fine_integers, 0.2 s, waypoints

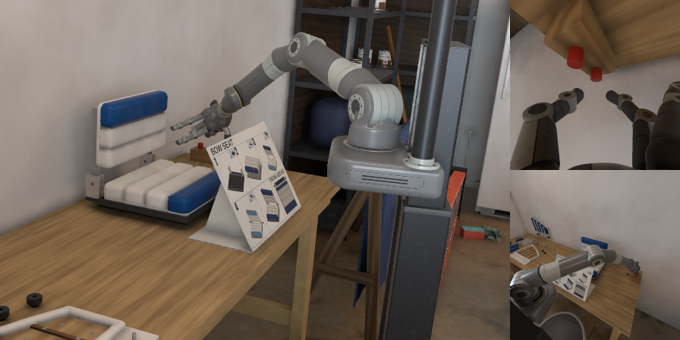R 681 -673 106, 56 -50 -67, 68 73 2, 39, tips 0 -32 175, 30 123 158, 0 30 178, -30 125 157. Base. Camera 136 1715 679, 13 -95 -28, -99 -15 7
68108,-67340,10554,8570,21650,-3595,3922,0,-3234,17540,3034,12337,15825,0,3018,17801,-3034,12515,15661,0,0,0

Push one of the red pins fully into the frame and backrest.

68196,-67110,8948,8597,21681,-3545,4008,0,-3281,17551,3034,12481,15732,0,3070,17753,-3034,12514,15678,2,0,1
